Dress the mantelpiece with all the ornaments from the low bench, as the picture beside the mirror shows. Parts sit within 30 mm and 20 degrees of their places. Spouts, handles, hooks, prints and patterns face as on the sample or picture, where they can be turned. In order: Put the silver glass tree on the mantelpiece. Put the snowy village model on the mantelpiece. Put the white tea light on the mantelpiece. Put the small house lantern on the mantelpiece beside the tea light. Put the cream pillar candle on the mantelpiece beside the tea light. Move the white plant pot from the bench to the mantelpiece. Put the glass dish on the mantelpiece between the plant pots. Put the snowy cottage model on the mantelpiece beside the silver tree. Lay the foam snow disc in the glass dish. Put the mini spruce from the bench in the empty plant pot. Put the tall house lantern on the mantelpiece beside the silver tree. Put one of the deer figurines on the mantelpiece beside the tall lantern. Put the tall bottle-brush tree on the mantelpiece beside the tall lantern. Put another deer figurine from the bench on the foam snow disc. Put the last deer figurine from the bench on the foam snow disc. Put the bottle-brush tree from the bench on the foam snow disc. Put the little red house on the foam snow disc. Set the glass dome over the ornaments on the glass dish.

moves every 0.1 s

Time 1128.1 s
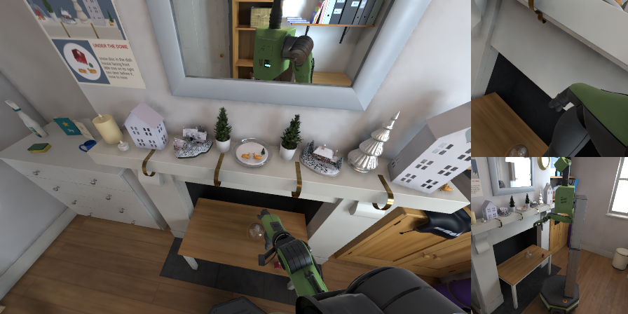C545 R528666316491598517488482598096t515488623i523604625m506606625r490540566e563630217 E486545

R500508500e500508500
R500513499e501514500
R500516499e500519500
R500520500e500520500
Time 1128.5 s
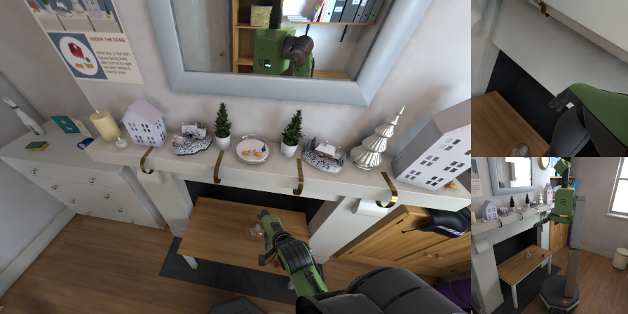C545 R528666316491598517488482598096t515488623i523604625m506606625r490540566e563630216 E486545

R500525501e499521500
R499526501e499521500
R499523500e499521500
R500521499e500521500
